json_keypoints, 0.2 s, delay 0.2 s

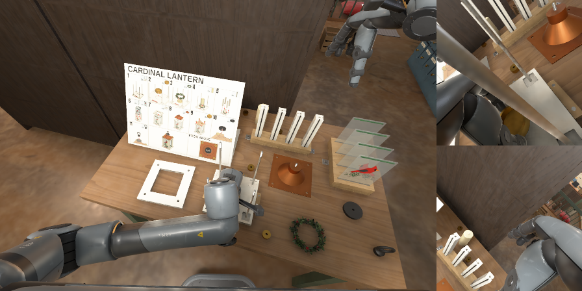R 539 -268 1250, 0 0 -100, 100 0 0, 96, tips 17 -13 122, 29 106 123, 6 107 125, -18 107 121. L 400 -42 884, 0 0 -100, -98 21 0, 49, tips 17 -14 124, 26 -78 125, 6 -79 125, -14 -42 56. Base. Head 1 53. Camera 125 1 1496, 60 1 -80, 2 -100 0
{"right": {"points": [539.4, -268.3, 1370.1, 481.4, -268.2, 1250.1, 597.4, -268.3, 1250.1], "thumb": [16.9, -12.7, 121.9], "index": [29.1, 106.0, 123.5], "middle": [5.6, 107.0, 124.6], "ring": [-18.0, 106.8, 121.1]}, "left": {"points": [400.2, -41.4, 1003.7, 366.0, -34.5, 883.9, 433.3, -48.8, 883.6], "thumb": [16.8, -13.7, 123.6], "index": [26.4, -78.5, 124.9], "middle": [5.6, -79.5, 124.8], "ring": [-13.5, -42.4, 56.4]}, "base": [0.0, 0.0, 0.000], "head": [0.016, 0.921]}

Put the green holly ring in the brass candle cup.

{"right": {"points": [539.4, -268.2, 1370.1, 481.4, -268.1, 1250.2, 597.4, -268.3, 1250.1]}, "left": {"points": [400.3, -41.5, 1016.2, 358.4, -33.0, 896.4, 441.1, -50.6, 896.0], "thumb": [16.9, -6.6, 123.6], "index": [27.5, -87.1, 124.9], "middle": [5.6, -87.0, 124.8], "ring": [-13.5, -42.2, 62.6]}}
